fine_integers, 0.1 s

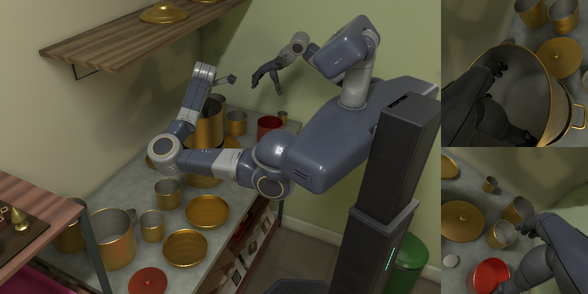R 539 -262 285, 0 0 -100, 97 24 0, 96, tips 15 -12 123, 21 106 124, 4 106 125, -13 107 122, -28 104 102. L 548 66 263, -14 7 -99, -91 38 15, 96, tips 19 6 124, 24 -130 109, 4 -131 117, -15 -126 112, -27 -91 108. Base. Camera -352 776 970, 61 -54 -58, -67 -74 -1
53912,-26165,28529,-19340,-24749,-5,9600,1497,-1203,12307,2111,10566,12423,397,10634,12532,-1253,10670,12162,-2813,10437,10222,54826,6635,26347,16912,-25495,-2041,9600,1908,616,12423,2429,-13032,10949,366,-13143,11698,-1473,-12620,11183,-2721,-9126,10849,0,0,0

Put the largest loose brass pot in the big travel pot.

53880,-26172,28551,-19341,-24749,-2,9600,1492,-1200,12307,2113,10562,12425,393,10631,12533,-1256,10666,12164,-2815,10434,10224,54775,6626,26224,16925,-25520,-2011,9600,2299,3434,11038,2801,-13808,10286,430,-14077,11043,-2238,-13663,10388,-2731,-9186,10855,2,-2,0
